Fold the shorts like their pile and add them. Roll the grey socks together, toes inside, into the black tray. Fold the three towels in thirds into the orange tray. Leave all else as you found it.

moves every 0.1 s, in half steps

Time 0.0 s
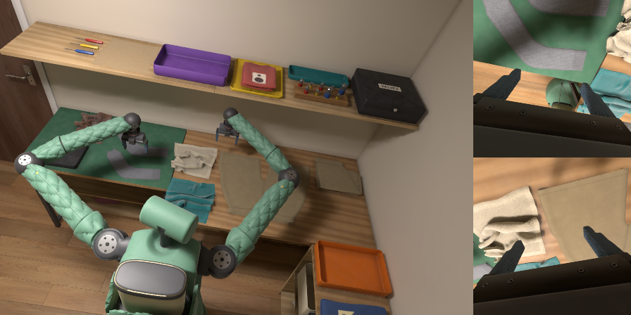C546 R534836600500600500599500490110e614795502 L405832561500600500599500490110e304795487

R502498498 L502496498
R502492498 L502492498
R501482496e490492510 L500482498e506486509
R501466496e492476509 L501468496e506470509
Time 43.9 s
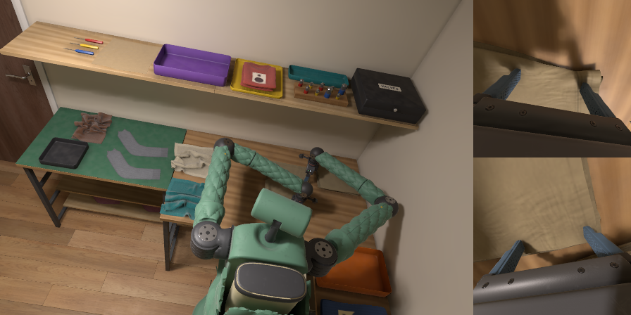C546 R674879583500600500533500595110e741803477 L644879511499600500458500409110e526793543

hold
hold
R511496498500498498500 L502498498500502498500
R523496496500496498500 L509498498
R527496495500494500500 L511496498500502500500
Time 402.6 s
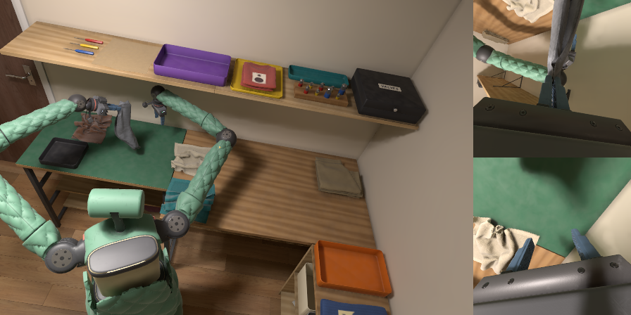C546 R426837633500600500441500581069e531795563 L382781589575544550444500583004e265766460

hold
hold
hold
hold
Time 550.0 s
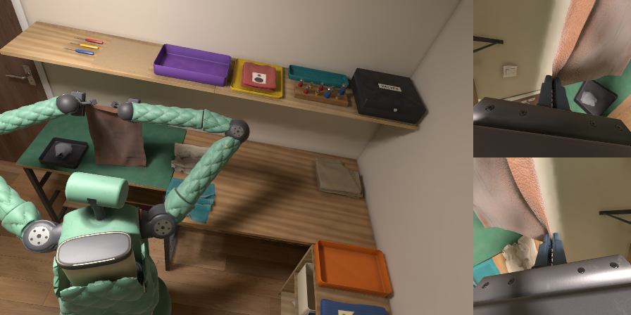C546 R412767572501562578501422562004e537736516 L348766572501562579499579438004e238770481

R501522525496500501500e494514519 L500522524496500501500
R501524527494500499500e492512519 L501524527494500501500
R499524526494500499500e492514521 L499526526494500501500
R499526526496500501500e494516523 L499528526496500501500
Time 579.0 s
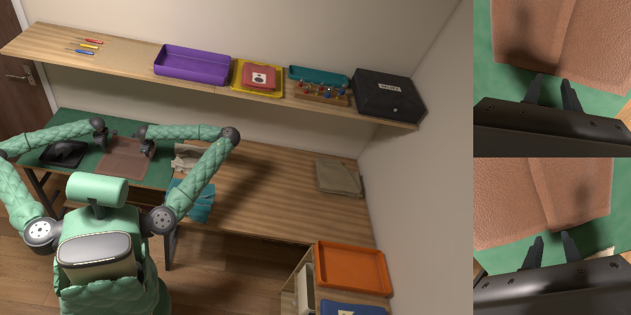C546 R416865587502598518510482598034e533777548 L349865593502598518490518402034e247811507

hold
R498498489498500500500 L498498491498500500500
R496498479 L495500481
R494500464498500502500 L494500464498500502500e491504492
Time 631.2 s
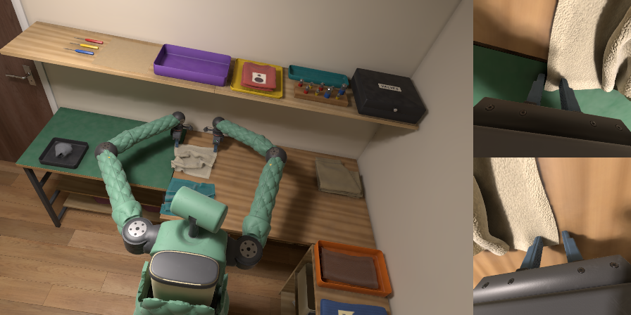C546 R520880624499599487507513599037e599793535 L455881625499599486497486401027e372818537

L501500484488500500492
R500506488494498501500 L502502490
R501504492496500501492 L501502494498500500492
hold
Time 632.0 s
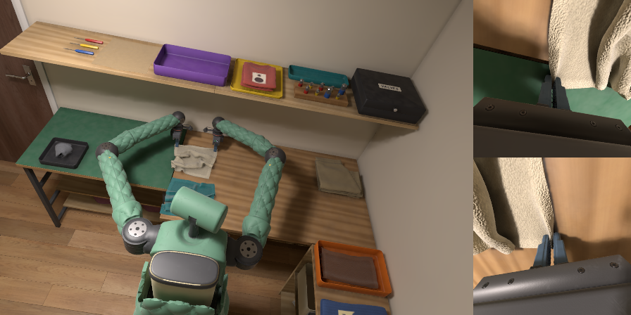C546 R520881622499598482507518598007e598794535 L455881623499598481496481402004e372819538

R501502496498500502497
hold
R500500498500500500500
R501500496 L500498498
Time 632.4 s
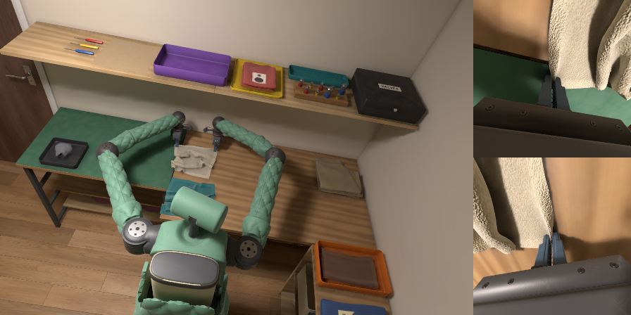C546 R520881622499598481506519598004e598795536 L455881623499598481496481402004e373819538

R501494494502500500497 L499494496502500498500e507500505
R502484490506500501500 L500484492506500499500
R501468482510500500500 L497466485510500500500
R501452474514498499500e512468488 L498450479514500501500
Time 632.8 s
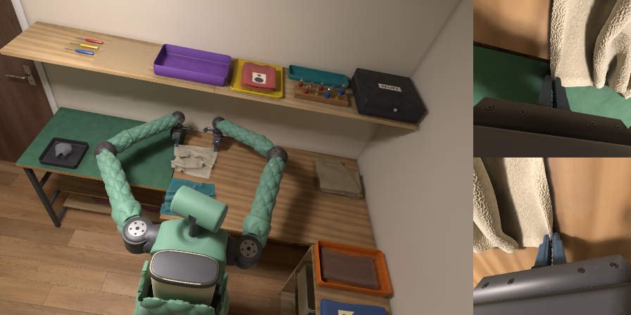C546 R520879621499599484507516598004e601791534 L455879623499599484496484401004e369817536

R498438469518498499500 L497438473518500499500
R498432467520498500500 L495434471520502500500
R498434465520498500500e520458479 L497434471520502500500e473476481
R498434465519500497500e517454477 L500434469520500500500e473474481
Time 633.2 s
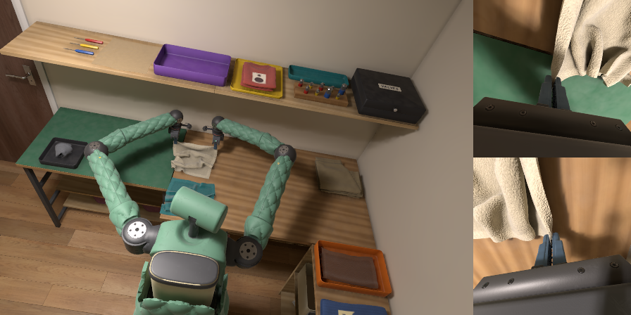C546 R519865613500600500505500600004e608778527 L453865616500600500495500400004e361811530

R499432463519500497500e517458477 L498432467518502499500e473480479
R497432461518500499500e519458475 L496432465517502497500e475482479
R498432459518502499500e517458475 L497432463517502497500
R498428457518502499500e515456472 L499428461518502499500
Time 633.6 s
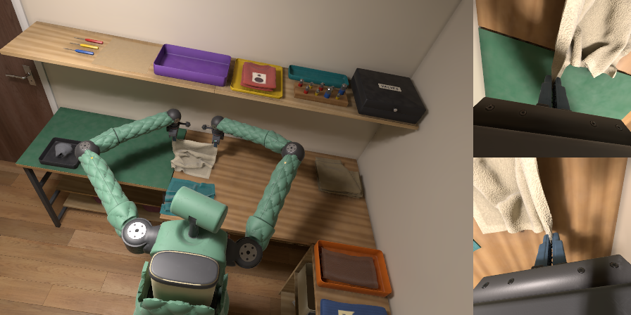C546 R518853606501599512506488599004e614766520 L453853610501599512495512401004e353805523

R500430455516500499500e513460472 L499428461518500499500
R498428455518500499500e514460470 L500428459518502499500
R498430455518502499500e509460471 L498430459518502499500
R500430457518502499500e509462471 L500430459518502499500
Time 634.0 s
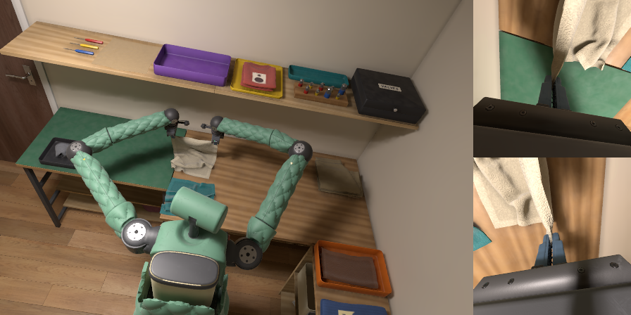C546 R517838597502597526506474596004e619754511 L452838602502597525493525404004e347800517

R500430457518502499500e507464471 L500430459518502499500
R498430457518502499500e506464471 L500430459516502499500
R500430457516502499500e506466471 L499430461518500499500
R500430459519502497500e504464468 L501430462518500499500
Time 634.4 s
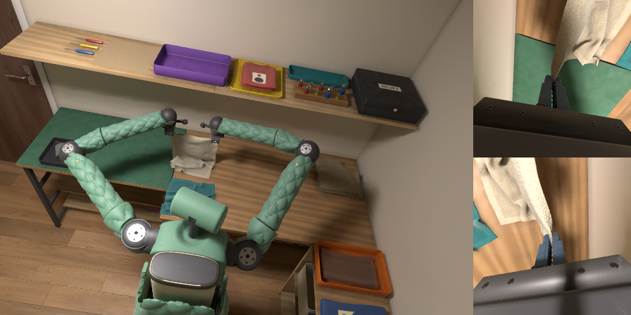C546 R517821587503592540508460591004e622744501 L451821592503592540493540409004e342795511

R499434461519500497500e504466470 L501432462516502499500
R500434459516500499500e504468470 L499434463517502497500
R500432459516502499500e504470468 L501432464519500497500
R501434460519502497500e504472468 L501436462518500499500
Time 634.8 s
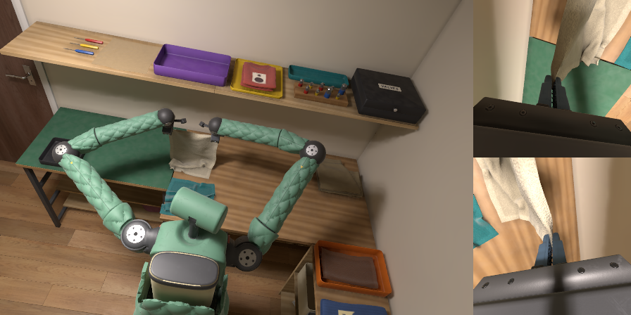C546 R516807578505586551508448585004e624735492 L451807584505586551493552415004e338791505

R503434462519500497500e504472468 L501434464518502499500
R501434460518500499500e504472466 L503432464519502497500
R501436462516502499500e502474468 L505434462517500497500
R503434462519502497500e502474468 L503434464518500499500
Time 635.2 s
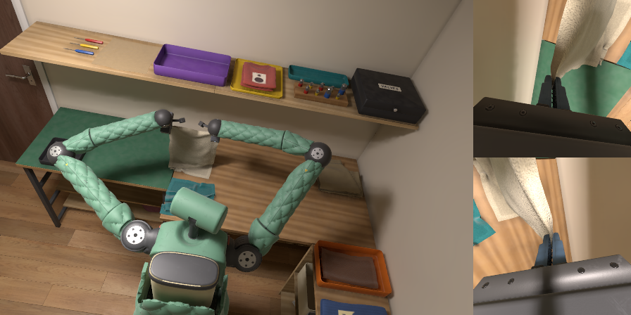C546 R516793570506578562508437578004e626728483 L451793576506578562493563422004e335787501

R502436466519500497500e502476468 L502434468518500499500
R504436468518500499500e502478468 L504436470518500499500
R506436471516502499500e504482470 L506436471516502499500
R507434473516502499500e503482472 L507434473516502499500
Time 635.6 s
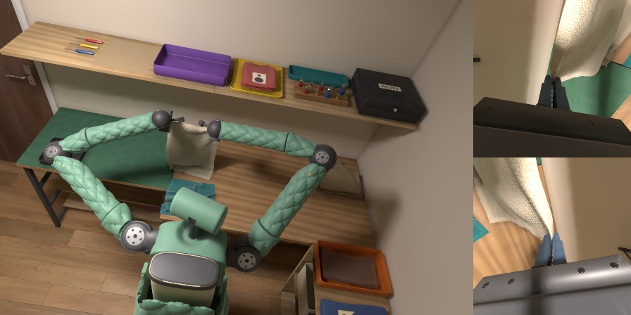C546 R516781564507570571507429570004e627722473 L451781571507570571493571430004e334783498

R509436473513500498500e505486472 L511434476513500498500
R513436476511500498500e509490473 L513436476511500498500
R519436477510500500500e511492474 L517436477510500500500
R518440479508500500500e513494476 L518440479510500500500
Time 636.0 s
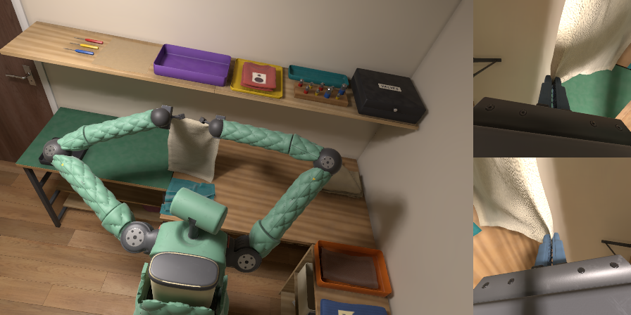C546 R519766558508563577507422562004e630719465 L454766565508563577493578437004e336777497

R518446481508500500500e510496479 L520444481508500500500
R517454485508500500500e509498485 L517454485506500499500
R512464490506500499500e506500491 L512466490506500499500
R507480493e502502500 L509480494
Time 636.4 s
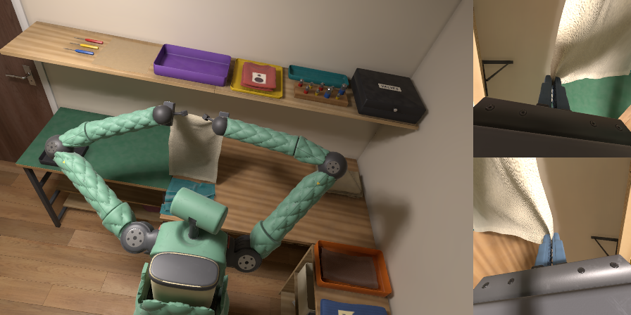C546 R522756555508559580506419559004e632718460 L457756562508559580494581441004e339772498

R505490497e499504506 L505490497
Re499502508
hold
R503498496
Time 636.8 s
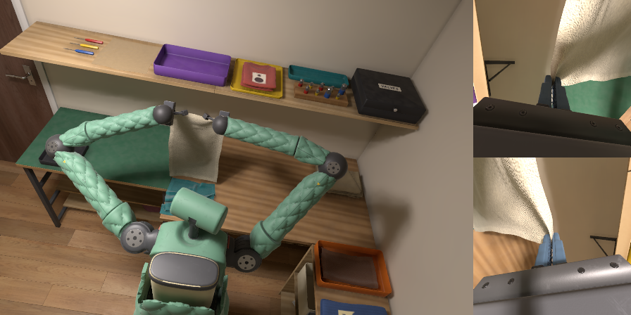C546 R522755556508559580506419559004e633718459 L457755562509559580494581442004e339772498

hold
hold
R500498498 L501496496
hold
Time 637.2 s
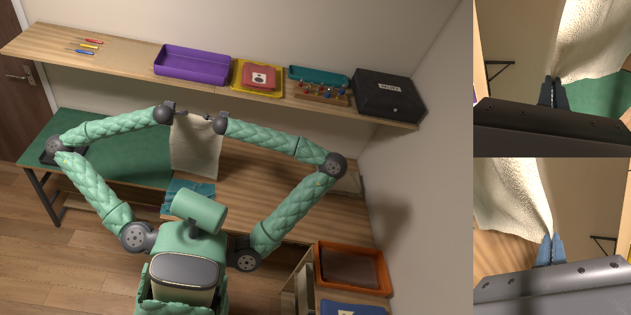C546 R522755555508559580506419559004e633718459 L457755562509559580494581442004e339772498

hold
hold
hold
hold
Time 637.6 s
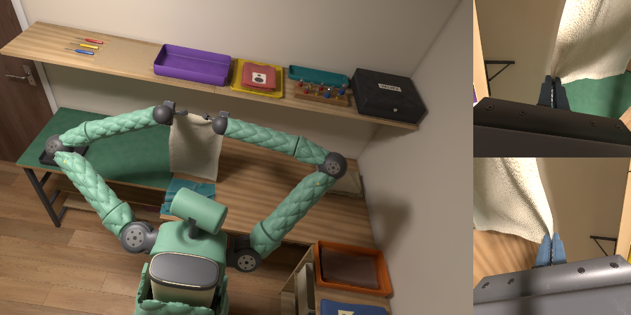C546 R522755556509559580506419559004e633718459 L457755562509559580494581442004e339772498

hold
hold
hold
hold
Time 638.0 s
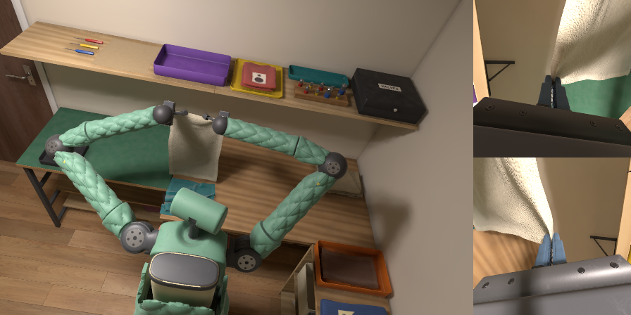C546 R522755556508559580506419559004e633718459 L457755562509559580494581442004e339772498

hold
hold
hold
hold
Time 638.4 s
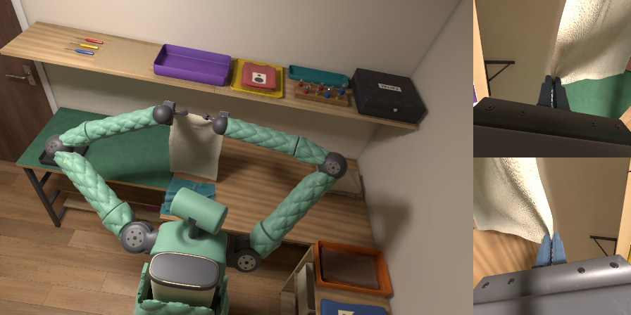C546 R522755556508559580506419559004e633718459 L457755562509559580494581442004e339772498

hold
hold
hold
hold
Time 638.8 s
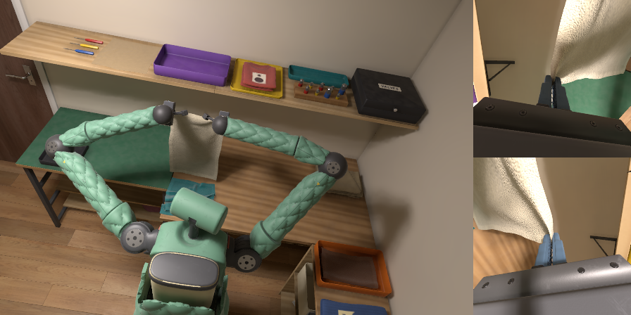C546 R522755556508559580506419559004e633718459 L457755562509559580494581442004e339772498

hold
hold
hold
hold
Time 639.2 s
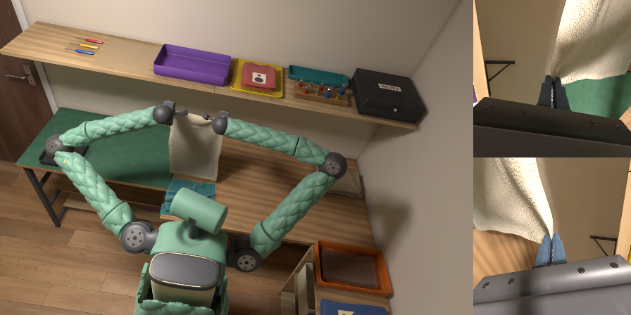C546 R522755556508559580506419559004e633718459 L457755562509559580494581442004e339772498

hold
hold
hold
hold
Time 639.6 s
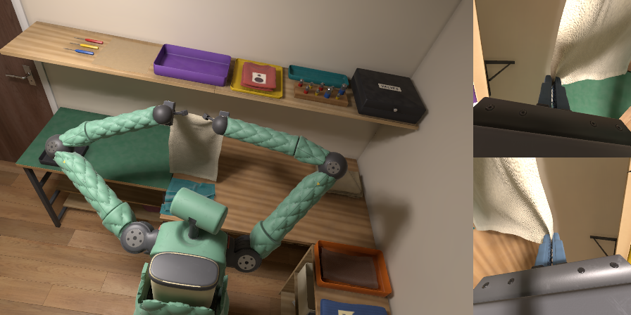C546 R522755556508559580506419559004e633718459 L457755562509559580494581442004e339772498

hold
hold
hold
hold
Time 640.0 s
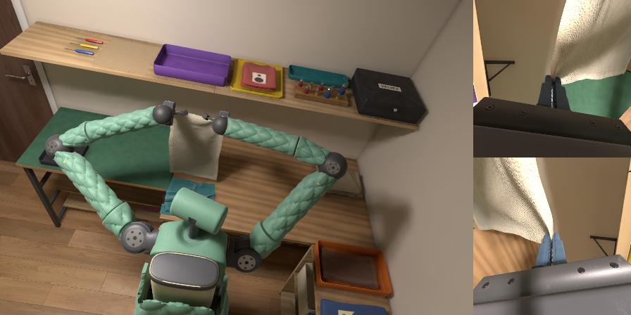C546 R522755556508559580506419559004e633718459 L457755562509559580494581442004e339772498

hold
hold
hold
hold
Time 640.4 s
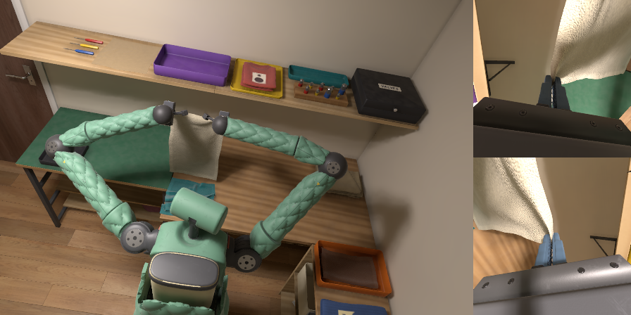C546 R522755556508559580506419559004e633718459 L457755562509559580494581442004e339772498

hold
hold
hold
hold
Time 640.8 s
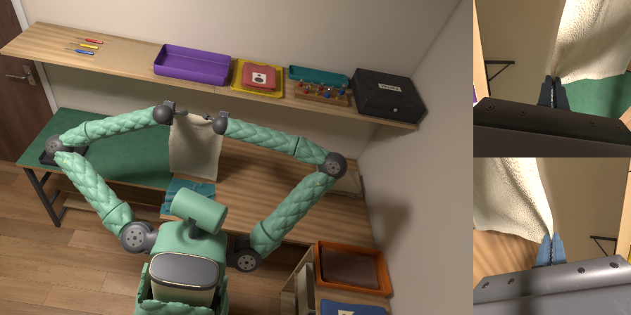C546 R522755556508559580506419559004e633718459 L457755562509559580494581442004e339772498

hold
hold
hold
hold
hold
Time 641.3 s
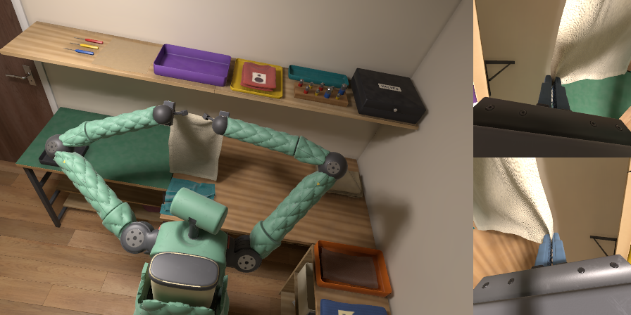C546 R522755556508559580506419559004e633718459 L457755562509559580494581442004e339772498

hold
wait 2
R509496496 L509496496
R520496493 L519496495
R538496493 L538494493
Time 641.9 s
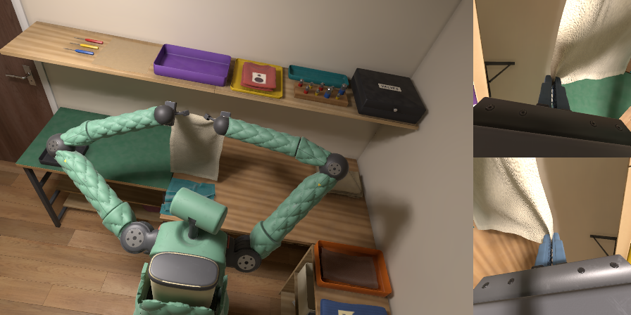C546 R525755555509559580506419559004e634718459 L459755562509559580494581442004e341771499

R554494492e539524485 L552494492
R565494490e547528478 L565494490
R570494487e553532477 L572494487
R572492487e553536477 L572492487
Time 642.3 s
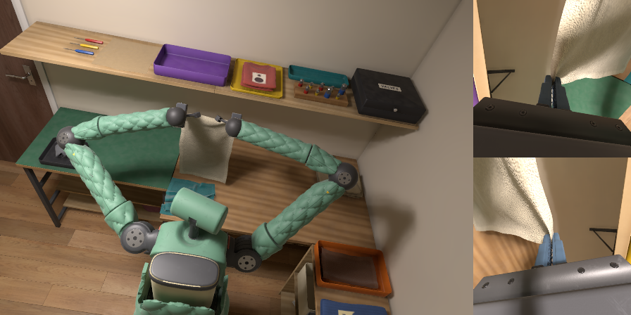C546 R537755554508559580506419559004e645724453 L472755560508559580494581442004e350765506

R572494487e559552489 L570492487
R570496485e563568500 L570494485
R570496487 L570494485
R570494487 L568496484
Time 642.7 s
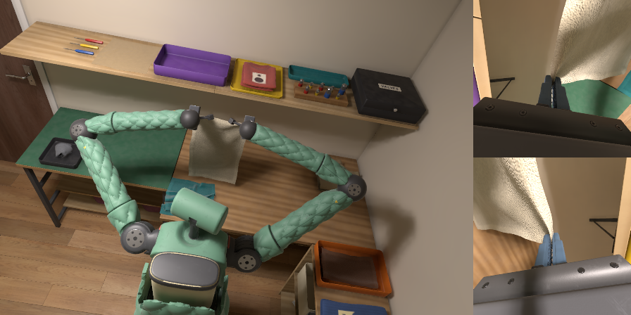C546 R554754551508559580506419559004e658736449 L489754558508559580494581441004e363758513

R566494484 L564494484e560474529
R563494481 L562494483e560474526
R562496483 L562496483e561476524
R562496483 L563498481
